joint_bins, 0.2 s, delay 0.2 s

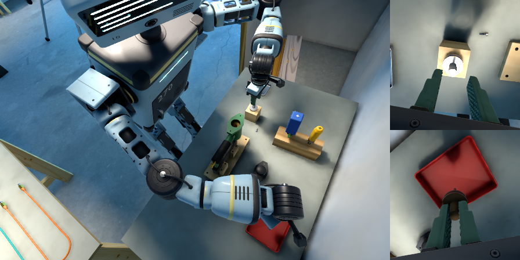R joints 106 20 -89 48 -93 84 -131, 661 -217 918, 2 1 -100, -37 -93 -2, 13. L joints 108 51 -99 124 -98 82 -111, 393 206 911, -1 0 -100, -8 -100 1, 36. Torso joints 449. Base. Camera 594 -385 1673, -40 35 -85, 82 56 -15

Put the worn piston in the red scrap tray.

126 138 119 154 104 107 152 0 128 128 128 128 128 128 128 83 128 128 128 128
